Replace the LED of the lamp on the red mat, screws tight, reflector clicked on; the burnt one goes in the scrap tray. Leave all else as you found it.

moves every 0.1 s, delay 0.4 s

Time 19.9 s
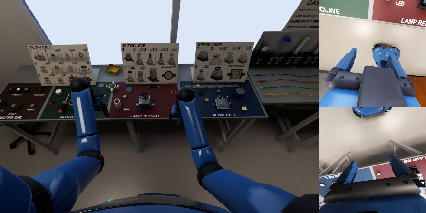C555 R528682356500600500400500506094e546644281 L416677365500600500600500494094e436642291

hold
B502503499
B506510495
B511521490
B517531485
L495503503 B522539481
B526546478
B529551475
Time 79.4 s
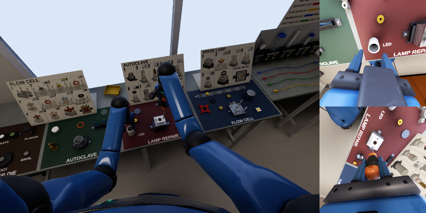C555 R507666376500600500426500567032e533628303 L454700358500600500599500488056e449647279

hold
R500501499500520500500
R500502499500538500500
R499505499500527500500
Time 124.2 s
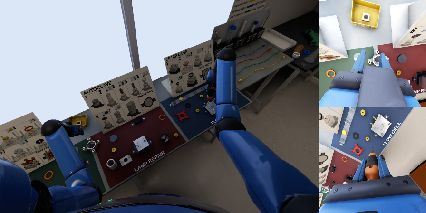C555 R571660390500600500596500470032e562621313 L385696346493594534598500521042e438650264

B517468492
B520462490
B524457489
B526452488
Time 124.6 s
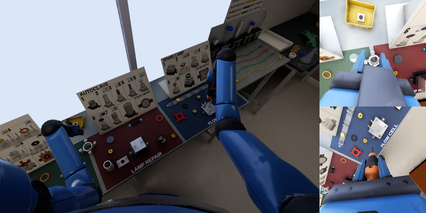C555 R572659390500600500596500470032e562621313 L386696347494594534598499521042e438650264

B528448487
B530445486
B532442485
B532440485
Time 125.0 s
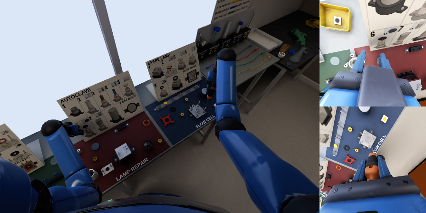C555 R571660390500600500595500470032e559621312 L386696347493594534598499521042e435650262

B532438484
B533438484
B532440485
B531442485
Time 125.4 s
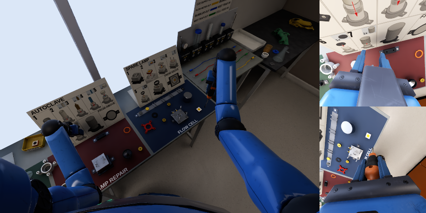C555 R571660390500600500596500470032e559621312 L386696346493594534598499521042e435650262

B530445486
B528449487
B525453488
B523457489
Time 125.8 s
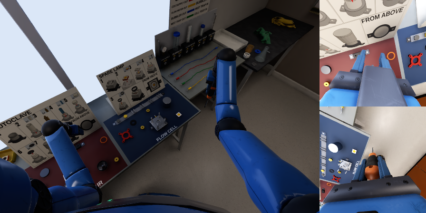C555 R571660390500600500595500470032e558621311 L385696346493594534598500521042e434650261

B520463490
B517470492
B513477494
B509483496
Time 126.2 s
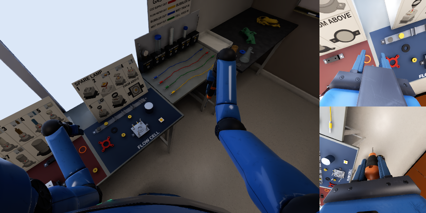C555 R571660390500600500595500470032e559621311 L385696346493594533598500521042e435650262

B505490498
hold
hold
hold
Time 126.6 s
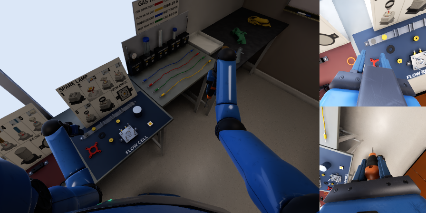C555 R570661390499600500595500470032e560621312 L385696346493594533598500521042e435650263

hold
hold
hold
L508499502500505501500
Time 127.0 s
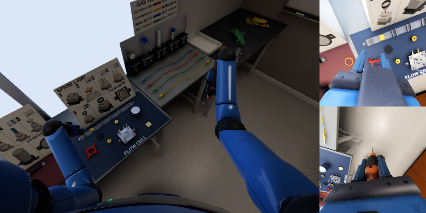C555 R571660390500600500596500470032e562621313 L386696346493594534598500521042e438650264

L515500504499511502500
L526501507498519503500
L535500511498526504500
L543500513498530505500
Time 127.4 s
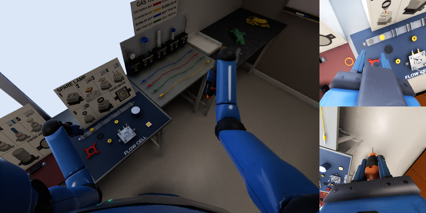C555 R571660390500600500596500470032e562621313 L386696346493594534598500520042e438650263

L547500514497533505500
L548501514497535505500
L548501515497535505500
L548500514497535505500
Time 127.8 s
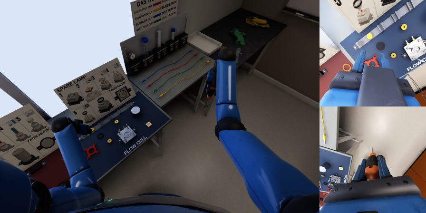C555 R571660390500600500596500470032e562621313 L399696351499595532599506488042e440651263

L547500514497535505503
L547501513497534505500
L547500513498534505500
L547500513497535505500
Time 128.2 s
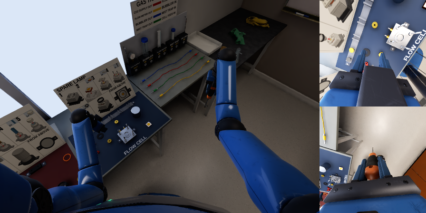C555 R571660390500600500596500470032e562621313 L420697357506596526578512439042e442650265

L546500514497535505500
L546500514497534505500
L546500513497534505500
L546500513497534505500
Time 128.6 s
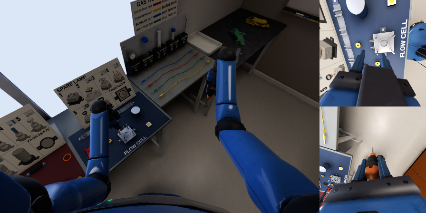C555 R571660390500600500596500470032e562621313 L441697363509598517535513407045e444649272

L546500513497535505500
L545502514498534505500
L542506513498532505500
L534517510498526504500
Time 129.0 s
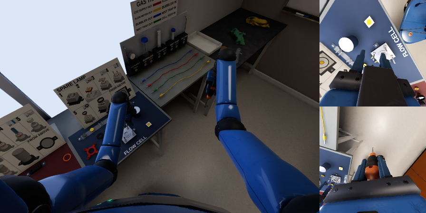C555 R571660390500600500596500470032e562621313 L462697369507599508482509402045e449646283

L524526507499518502500
L512526503500509501500
L503520501500503500500
L499511500
